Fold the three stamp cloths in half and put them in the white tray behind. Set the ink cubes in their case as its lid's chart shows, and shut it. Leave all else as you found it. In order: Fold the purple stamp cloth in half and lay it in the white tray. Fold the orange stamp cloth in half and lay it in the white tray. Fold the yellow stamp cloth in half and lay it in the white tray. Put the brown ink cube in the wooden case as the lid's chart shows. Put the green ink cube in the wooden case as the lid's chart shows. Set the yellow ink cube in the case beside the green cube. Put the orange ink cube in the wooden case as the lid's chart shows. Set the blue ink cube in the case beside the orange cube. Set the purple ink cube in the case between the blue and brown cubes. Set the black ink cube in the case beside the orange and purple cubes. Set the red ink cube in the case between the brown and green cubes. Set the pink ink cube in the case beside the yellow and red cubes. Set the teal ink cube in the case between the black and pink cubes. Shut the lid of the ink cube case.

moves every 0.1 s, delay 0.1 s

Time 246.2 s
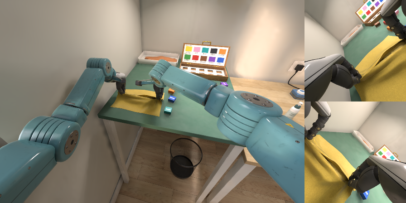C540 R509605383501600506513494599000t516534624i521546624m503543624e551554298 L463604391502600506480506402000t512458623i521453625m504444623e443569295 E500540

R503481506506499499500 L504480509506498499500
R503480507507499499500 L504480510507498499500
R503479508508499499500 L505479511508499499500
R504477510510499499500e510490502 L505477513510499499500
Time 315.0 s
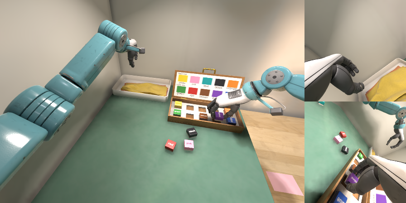C540 R570603346504599516403500524028t516525625i521568626m504568625e620549271 L480568399504594533490533406033t515477624i521429625m504429625e443553299 E500540

R500507500501500500500
R500506500
R500505500
hold
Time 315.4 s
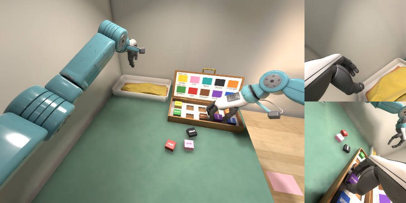C540 R570606346504599517403500524028t515525625i521568626m504568625e620550271 L480568399504594533490533406033t515477624i521429625m504429625e443553299 E500540

R500502500
hold
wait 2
Rt500504499i500497499m500499499
Rt500501500i500499500m500499500
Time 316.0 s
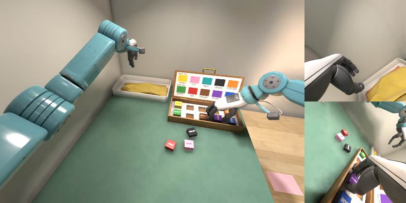C540 R570607346504599517403500524028t515525625i521568626m504568625e620550271 L480568399504594533490533406033t515477624i521429625m504429625e443553299 E500540

Rt500499500i500501500m500501500
Rt500499500i500502500m500502500
Rt500498500i500503500m500503500
Rt500497500i500503500m500503500
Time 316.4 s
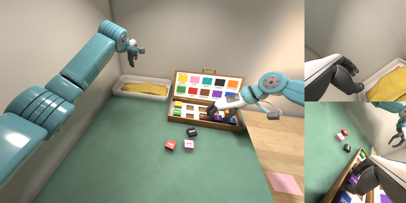C540 R570607346504599517403500524031t515523625i521569626m504570625e620550271 L480568399504594533490533406033t515477624i521429625m504429625e443553299 E500540

Rt500498500i500504500
Ri500502500
hold
Rt500501500i500499500m500499500
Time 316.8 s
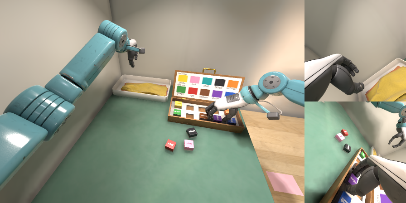C540 R570607346504599517403500524036t515522625i521572626m504572625e620550271 L480568399504594533490533406033t515477624i521429625m504429625e443553299 E500540

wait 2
R500496500
R499491500e500493501
R497485499500498500500
R493481496499496500500t500498500i500501500m500502500
R482485490499492500500t500494500i500506500m500506500
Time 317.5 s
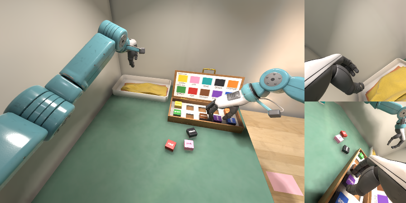C540 R569603346504599517403500523035t515522625i521572626m504571625e620548271 L480568399504594533490533406033t515477624i521429625m504429625e443553299 E500540

R471490485499487500500
R466495483499484500500
R465498482499484500500
R465503481499484500500e489500512
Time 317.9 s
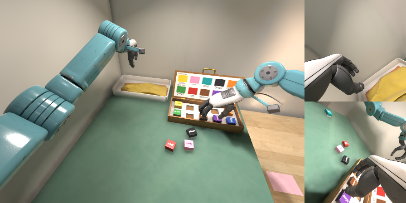C540 R559598340501599516400500506046t515517625i521578626m504577626e618547274 L480568399504594533490533406033t515477624i521429625m504429625e443553299 E500540

R466507482499484500500e488502512
R469512484499485500500e487504513
R474518487499488500500
R484520492499493500500
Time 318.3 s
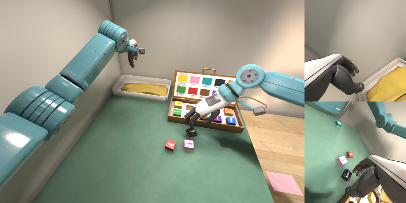C540 R545601333498599514401500483047t515516625i521578626m504577626e613548279 L480568399504594533490533406033t515477624i521429625m504429625e443553299 E500540

R493520496500497500500
R499515499500499501500
R500509500
R500504500500500500500
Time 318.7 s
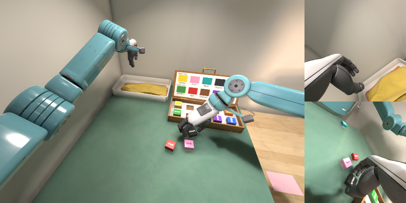C540 R540609330497599514403500476047t515516625i521578626m504577626e610552280 L480567399504594533490533406033t515477624i521429625m504429625e443553299 E500540

hold
hold
Rt500505500i500495500m500497500
Rt500507500i500493500m500495500
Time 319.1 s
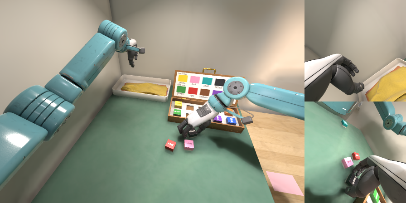C540 R540610330497599514403500476047t515516625i521578626m504577626e610552280 L480567399504594533490533406033t515477624i521429625m504429625e443553299 E500540

Rt500507500i500493500m500495500
Rt500506500i500492500m500494500
Rt500505500i500492500m500495500
Rt500505500i500492499m500494500
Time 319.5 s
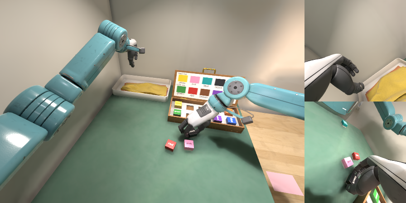C540 R540610330497599514403500476031t515524625i521569626m504571626e610552280 L480567399504594533490533406033t515477624i521429625m504429625e443553299 E500540

Rt500500499i500498499m500494500
Rt500504499i500494499m500499500
Rt501510498i500493498m500500499
Rt501511498i500493498
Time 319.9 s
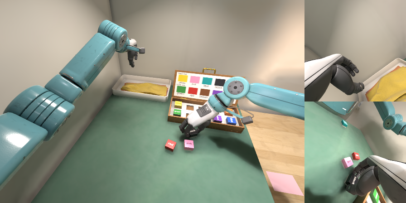C540 R540610330497599514403500476029t515523625i521566626m504567626e610552280 L480567399504594533490533406033t515477624i521429625m504429625e443553299 E500540

Rm500499499
Rm500498499
hold
hold
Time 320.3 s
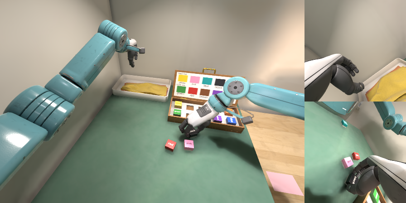C540 R540610330497599514403500476028t515524625i522566626m504568625e610552280 L480567399504594533490533406033t515477624i521429625m504429625e443553299 E500540

R500496500
R501491501
R503485503500501500500
R506481505500503500500
